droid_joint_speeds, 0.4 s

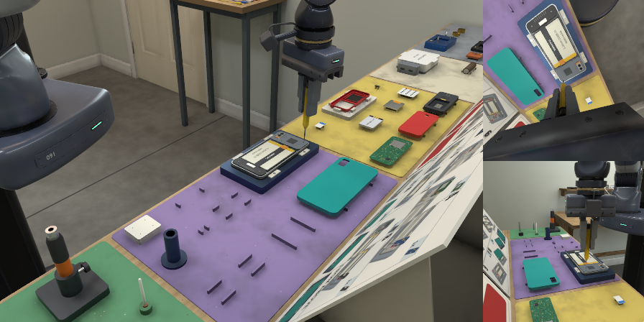R joints -27 53 67 0 60 -31, 553 246 101, 0 0 -100, -85 53 0, 11. Torso joints 545. Base. Camera 713 -456 449, -33 77 -55, 92 38 -1

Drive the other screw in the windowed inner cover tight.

[0.00, -0.01, 0.02, 0.01, -0.01, -2.20, 1.00, 0.000, 0.000, 0.000, 0.000]
